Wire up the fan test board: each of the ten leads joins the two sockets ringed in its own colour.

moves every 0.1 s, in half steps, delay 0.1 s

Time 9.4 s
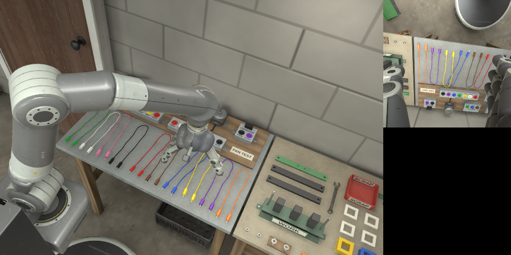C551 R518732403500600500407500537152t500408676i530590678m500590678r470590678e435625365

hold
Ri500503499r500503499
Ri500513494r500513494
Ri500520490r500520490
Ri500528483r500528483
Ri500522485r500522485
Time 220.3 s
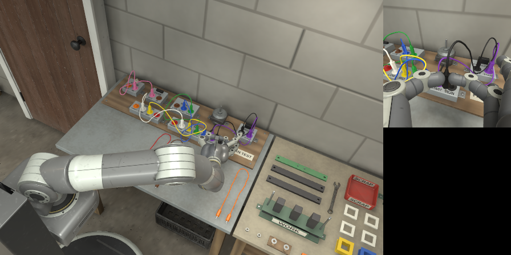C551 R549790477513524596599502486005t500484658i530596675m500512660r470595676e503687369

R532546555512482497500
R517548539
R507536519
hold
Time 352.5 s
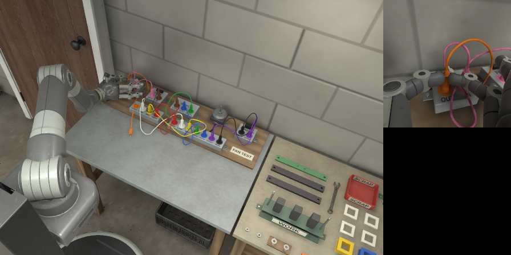C551 R437805573565517574575500434004t500484659i530594676m500512660r470594676e394711469

R499504498t500511493m500483490
R501500502t500500499m500499500
R501498502t500498500m500501500
Rt500497500m500503500
Rt500496500m500504500
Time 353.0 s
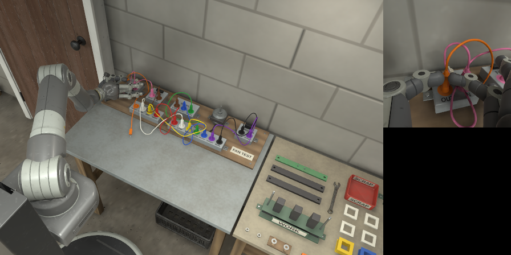C551 R437805574565517574575500434006t500483659i530594676m500512661r470594676e394710469

R499498498t500493500i500509496m500508500r500509496
R495490491t500496500i500519490r500519490
R487478485t500498499i500518490m500504500r500523486
R479450477i500516490r500519487
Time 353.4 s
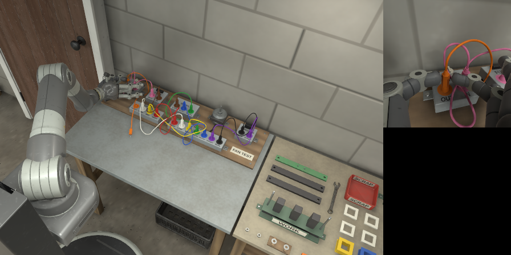C551 R437804573565518574575500434018t500477659i530602672m500519660r470603673e394709468

R472422466t500501499i500513491
R475398457498500501500i500511492r500507494
R483390449496498501500i500507494r500504496
R503410422492496502500
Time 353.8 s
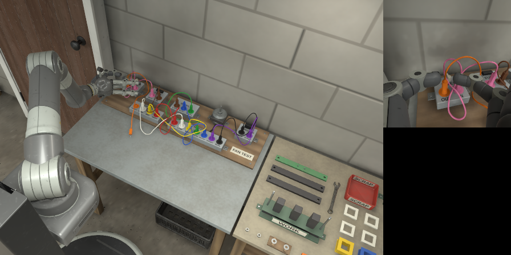C551 R431789566564518574576500435019t500478658i530622660m500520661r470622660e390691464

R520440395488498508500i500502498r500504496
R534466378478498517500i500503497r500503497
R541486378469496523500
R543502388464494529500
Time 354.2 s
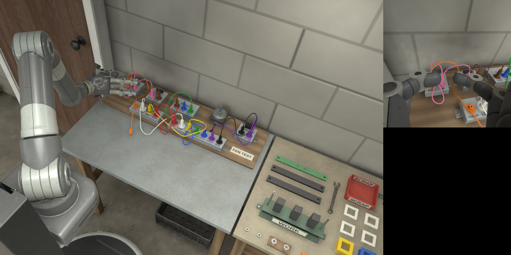C551 R434775545560530574578499437018t500478658i530622660m500520661r470620661e394664453

R541512403459494530500i500504496r500503497
R534520420456490529500
R527524432458488526500r500503497
R524532443457486523500r500503497
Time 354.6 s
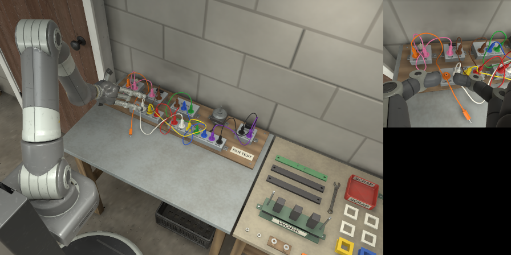C551 R441777523546561564582498443018t500478658i530622659m500520661r470618662e408645438

R522536452458484520500r500503497
R518538462461484517500
R514540469465484514500
R509538479470486511500
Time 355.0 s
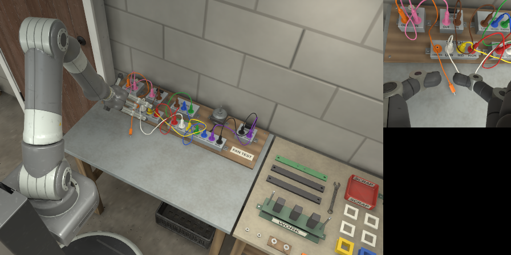C551 R445785512529583547588495453018t500478658i530622659m500520661r470616664e413641433

R506534486473488508500
R506540486469486509500r500506495
R508552483463482508500
R510572485457480508500
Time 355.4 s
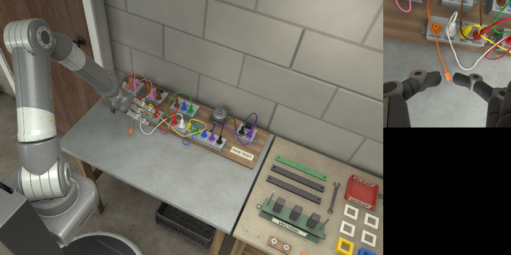C551 R447794508518594529593493465018t500478658i530622659m500520661r470616664e399649441

R509588487452478507500r500505496
R506586490462482506500r500505496
R504574493480492503500r500505496
R503546495r500504496
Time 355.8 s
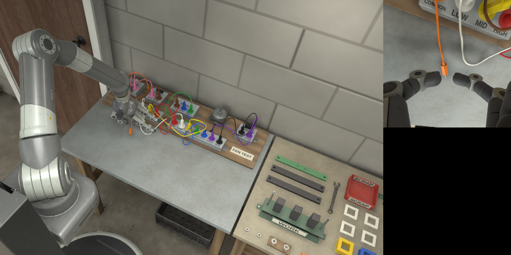C551 R448811505510599501598490482018t500478658i530622659m500520661r470621661e394669456

R498518499
R498502501
hold
hold
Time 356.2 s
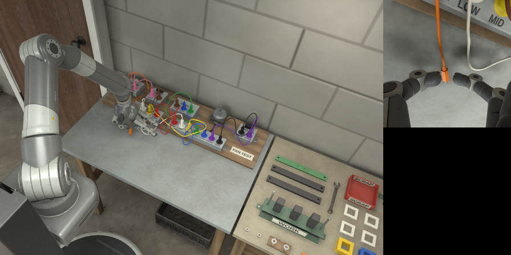C551 R448817504510599498598490483018t500478658i530622659m500520661r470624657e395674459

R499500498508498498500
R498502499518498497500
R497502497524498497500
R499502498526498497500
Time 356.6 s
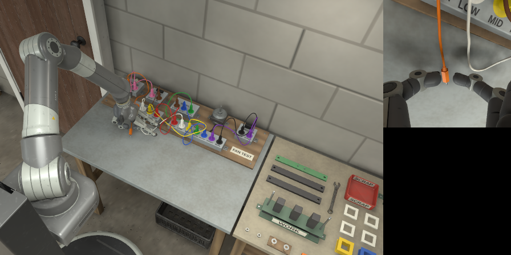C551 R448818504511599504598490483018t500478658i530622659m500520661r470624657e397671458

R499506498518500497500
R501512498
R500516500
R500516500
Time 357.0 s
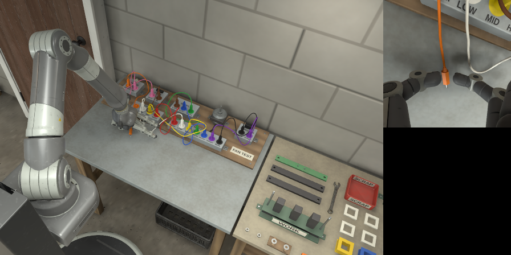C551 R448819504513598517598490483018t500478658i530622659m500520661r470624657e406666456

R500512500
R500508500
hold
hold
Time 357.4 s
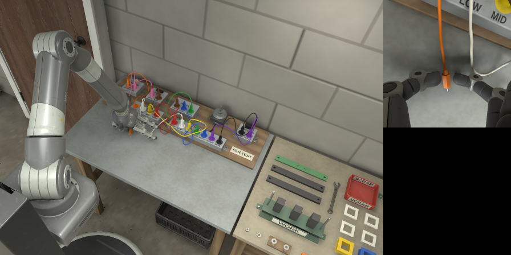C551 R448822504513598517598490483018t500478658i530622659m500520661r470624657e408668457

hold
Rt500505500i500503497m500494499
hold
hold
Rt500504500i500503497m500495500
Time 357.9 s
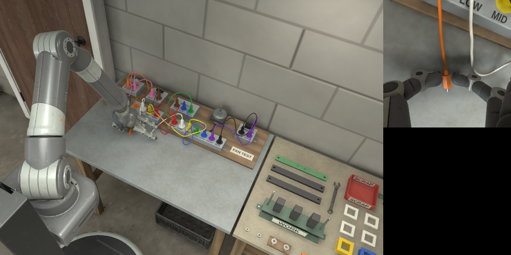C551 R448822504513598517598490483012t500481658i530622660m500516660r470624657e408668457

Rt500500499m500497499r500499501
Rt500503497i500499500m500492495r500494505
Rt500506495i500496503m500487492r500493506
Rt500507496i500494505r500492506
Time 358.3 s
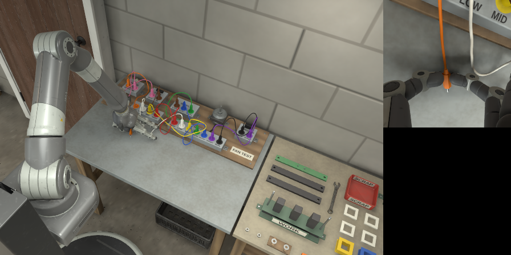C551 R448822504513598517598490483007t500482657i530620661m500513659r470623658e408668457

Rt500508496i500495504m500488494r500492506
Ri500496503r500492506
Ri500496503m500487494r500492505
Rt500509496r500492505
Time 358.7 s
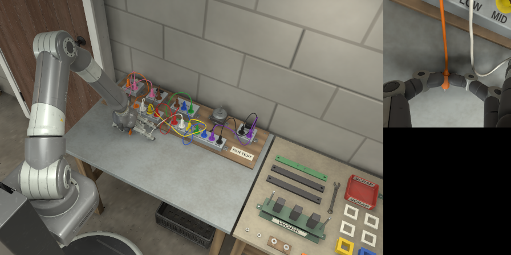C551 R448822504513598517598490483005t500483657i530612667m500512659r470613666e408668457

Ri500497502r500492505
R500498500m500487493r500492505
R500492500t500509495m500486492r500492505
R500484500r500492504
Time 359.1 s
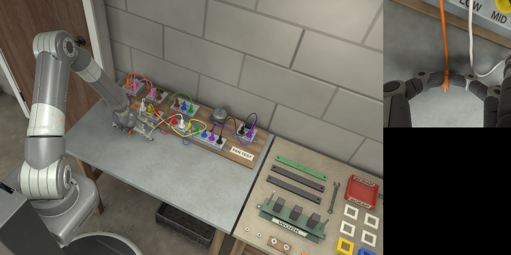C551 R448822504513598517598490483005t500484658i530608670m500512660r470604672e408668457

R500478500
R500470500501500498500
R498446501507504496500i500499500r500498501
R499422502514510492500
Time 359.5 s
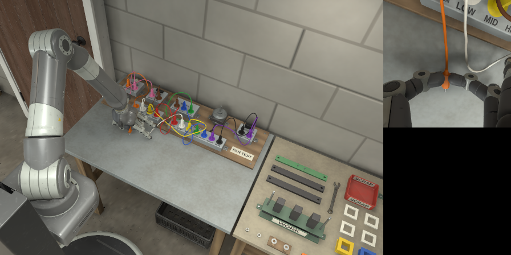C551 R448817504514598517598489482005t500484658i530608670m500512660r470596676e406664454

R499414502525516485500i500498501
R499420502530522481500i500495503r500499500
R499428504532522481500
R499434511532522481500
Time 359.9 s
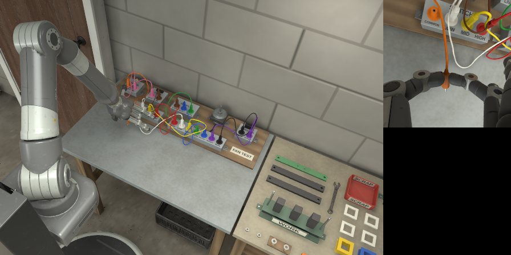C551 R448799505526591531594484469005t500484658i530605672m500512660r470595676e403650443

R500434516535524478500
R499436527539526475500
R499448548542530474500
R503464570546532472500
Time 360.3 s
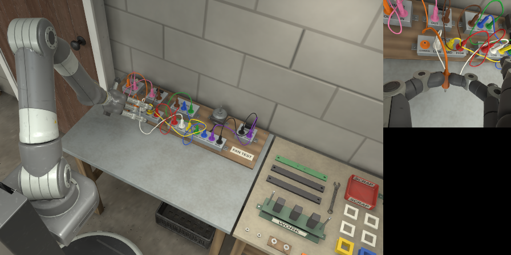C551 R449784509547575547583480448005t500484658i530602674m500512660r470594676e404643436

R505480584548532470500
R502496587546530471500e435600572
R499522579542528474500e460618580
R501544570539526477500e482634582
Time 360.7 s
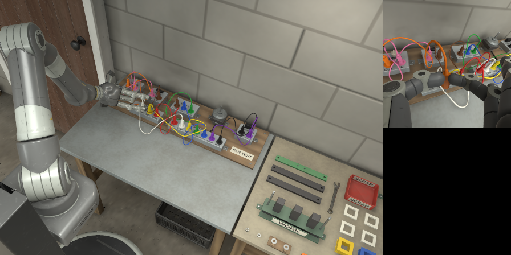C551 R450778525572545553564487425005t500484658i530602674m500512660r470594676e391657447

R504568551533520478500e491640573
R504586530526516482500e485644558
R508582514518510489500
R507566509
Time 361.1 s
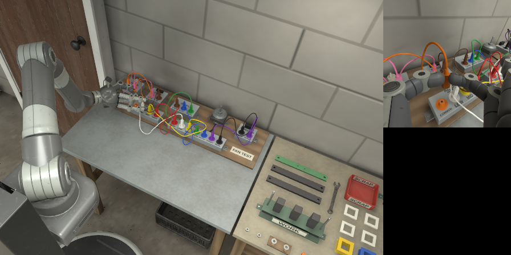C551 R451790537586521548549498413005t500484658i530602674m500512660r470594676e388686462

R505542503
hold
hold
R500500500
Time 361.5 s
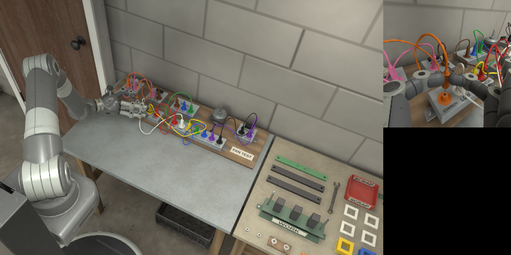C551 R452800538587517547548500412005t500484658i530602674m500512660r470594676e387698465

hold
R501504502
R501510502
R502514499
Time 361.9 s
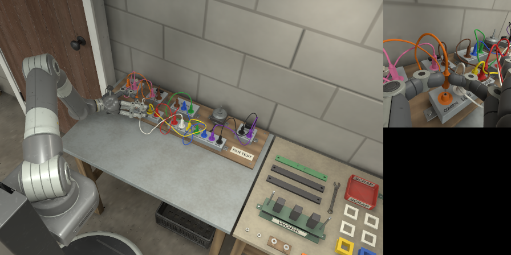C551 R452801538586517547548500412005t500484658i530602674m500512660r470594676e387698465

R502512499
R500506500
R500504500
R495504497
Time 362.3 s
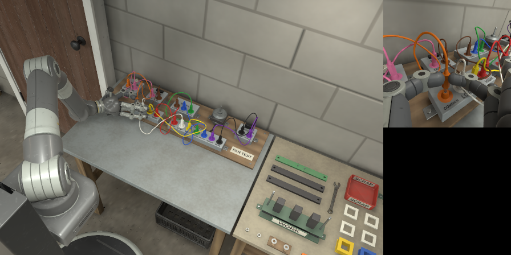C551 R452803538586517547548500412005t500484658i530602674m500512660r470594676e387700466

R490504493
R488504493
hold
hold
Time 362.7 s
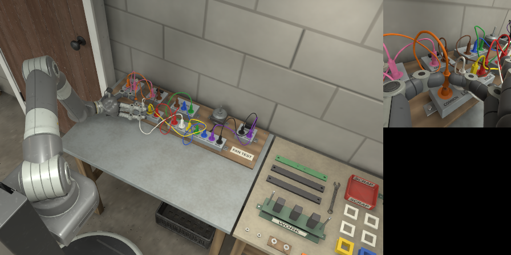C551 R451803537586517547548500412005t500484658i530602674m500512660r470594676e386701466

hold
Rt500514492i500500499m500478486r500503499
R495504497t500519488m500471479r500502499
R495506497i500499500m500470478r500501500
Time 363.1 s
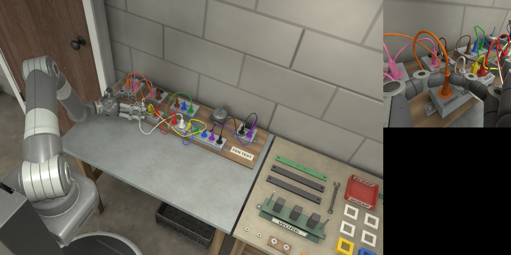C551 R451803537587517547548500412005t500484658i530601674m500512660r470596676e386701466

R495510497t500520487i500495502m500470477r500499500
R495512497i500494503
R495514497
R495512497
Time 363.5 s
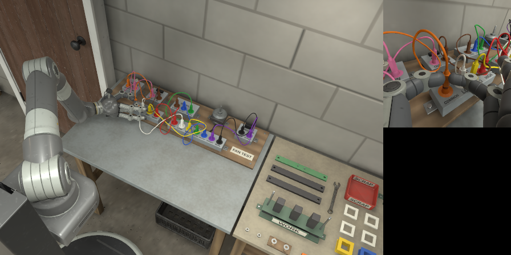C551 R451804537587517547548500412004t500484658i530597675m500512661r470595676e385702466

R495514497
R495516497
R495520497
R495520495
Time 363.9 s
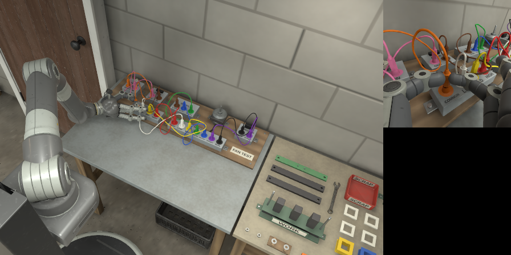C551 R451805537587516547548500412004t500485658i530595676m500512661r470595676e385703466

R495518495
R495516495
R495514495
R495510497
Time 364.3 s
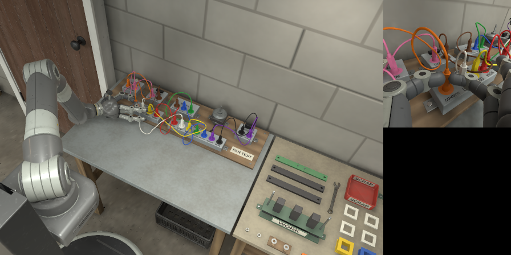C551 R451806537587516547548500412004t500485658i530595676m500512661r470595676e385705466

R495506497
R495504495
hold
hold
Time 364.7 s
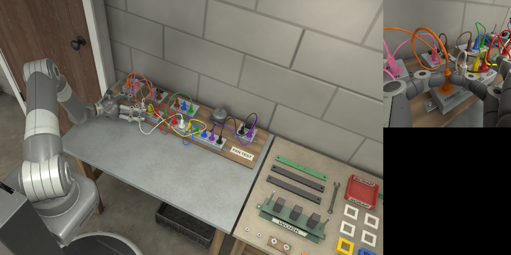C551 R451806537587517547548500412004t500485658i530595676m500512661r470595676e385704466

R498502499t500510494m500483490
R500500500t500500499m500499500
R501498502t500498500m500501500
Rt500497500m500503500
Rt500496500m500504500
R500498500t500494500i500508496m500506500r500508496
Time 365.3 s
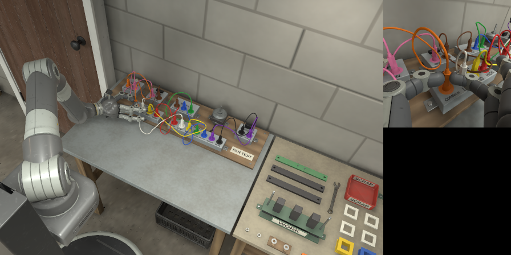C551 R450806537586517547548500412007t500483658i530595676m500514661r470595676e385703466

R492490494t500497500i500517491m500506499r500516492
R480478487i500523486m500503499r500522487
R465450481i500516489m500500499r500519488
R459424472499500502500i500512491r500514490
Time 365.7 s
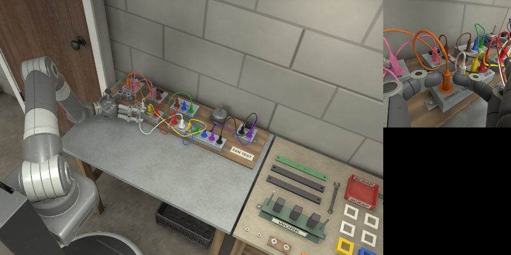C551 R448804536586518547548500412017t500479658i530610668m500520660r470609668e384701465

R468410453494500510500i500508493r500508494e469390455
R488410435490502517500i500506495r500504497e456374433
R507418415488502522500r500502498e460370418
R522428400485502527500i500504496e474372408
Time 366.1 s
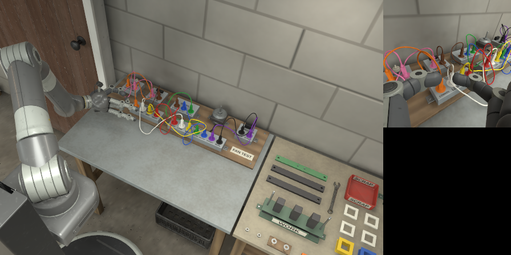C551 R442786526584525547549500413017t500479658i530622660m500519660r470623658e377678455

R532438393485502527500r500502498e495382408
R536446392484502525500e503396408
R535456403488502518500i500504496e507422421
R529466417494502508500
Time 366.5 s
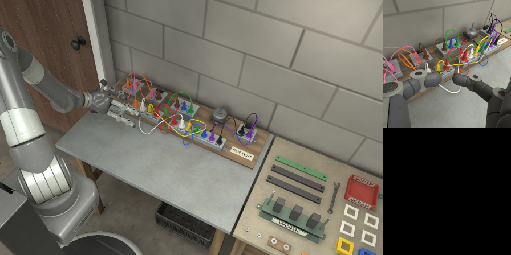C551 R448773504577546544549500413017t500479658i530622660m500519660r470622659e374652435

R520480447
R511492478
R503500497500502500500
hold
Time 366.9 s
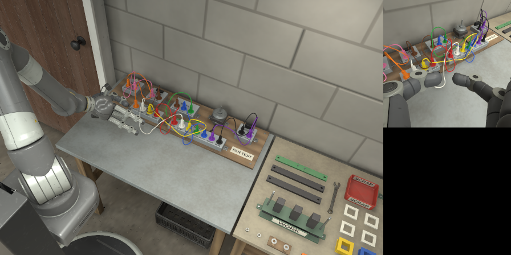C551 R452768492575550542549500413017t500479658i530622660m500519660r470623659e376644427

hold
hold
hold
hold
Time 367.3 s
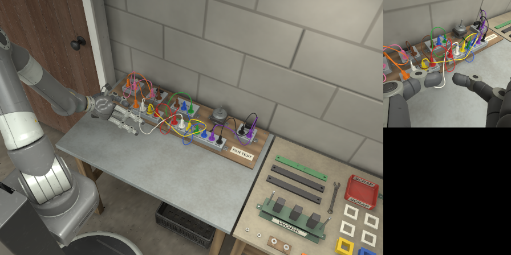C551 R452768492576550542548500412017t500479658i530622660m500519660r470623659e376644427

hold
hold
hold
hold
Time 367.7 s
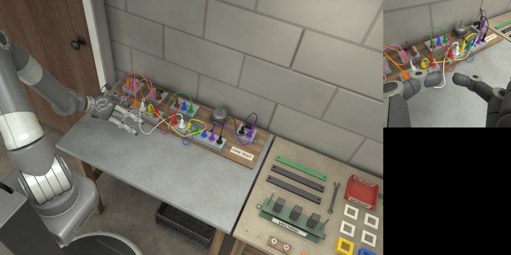C551 R452768492576550542548500412017t500479658i530622660m500519660r470623659e376644427

hold
hold
